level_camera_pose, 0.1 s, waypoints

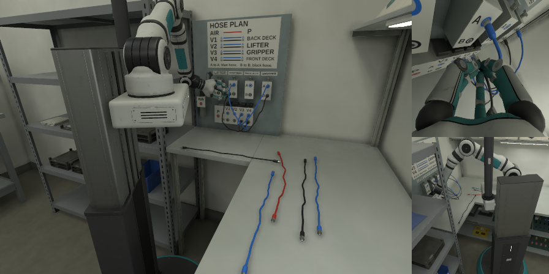R 115 260 1314, 90 40 18, 11 17 -98, 10, tips 0 -13 147, 12 -4 147, 8 11 147, -8 10 147, -12 -4 147. Base. Camera 530, -1 37 93, 100 2 0
R529565578590540518511517402010t500500500i500500500m500500500r500500500l500500500 B500500500

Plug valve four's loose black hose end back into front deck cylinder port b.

R534566582591539517509521403000t500500499m489498495r511498496
